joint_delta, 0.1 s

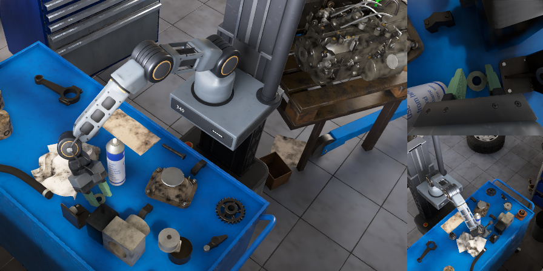R joints 10 60 66 -137 -66 -120, 640 19 24, 4 63 -78, 100 -4 2, 40. Torso joints 456. Camera 1146 648 1308, -55 -33 -77, -62 78 11

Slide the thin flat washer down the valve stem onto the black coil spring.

R507464507495483527490
